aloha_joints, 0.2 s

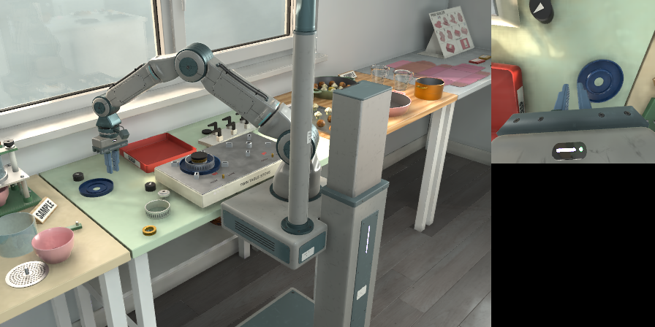R joints -32 49 -2 74 6 57 17, 590 335 53, -3 6 -100, -17 98 7, 15. Torso joints 481. Base. Camera -801 1013 795, 66 -61 -44, -69 -73 -1
[-0.559, 0.849, -0.031, 1.293, 0.109, 0.995, 0.304, 0.14, 0.481, 0.000, 0.000, 0.000]

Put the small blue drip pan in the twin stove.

[-0.564, 0.902, -0.030, 1.221, 0.108, 1.006, 0.313, 0.14, 0.481, 0.000, 0.000, 0.000]
